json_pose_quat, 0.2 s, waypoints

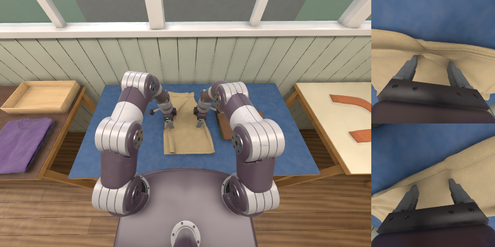R 505 -79 830, 0 14 -99, -100 -2 -1, 76. L 496 86 831, -1 -14 -99, 100 1 -1, 75. Base. Head 0 58. Camera 12 0 1585, 53 0 -85, 0 -100 0
{"right": {"position": [0.505, -0.079, 0.830], "rotation": [0.051, -0.713, 0.698, 0.048], "gripper": 0.076}, "left": {"position": [0.496, 0.086, 0.831], "rotation": [0.047, 0.701, 0.710, -0.051], "gripper": 0.075}, "base": [0.000, 0.000, 0.000], "head": [0.000, 1.014]}

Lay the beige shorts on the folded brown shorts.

{"right": {"position": [0.504, -0.080, 0.825], "rotation": [0.051, -0.709, 0.701, 0.048]}, "left": {"position": [0.496, 0.086, 0.827]}}
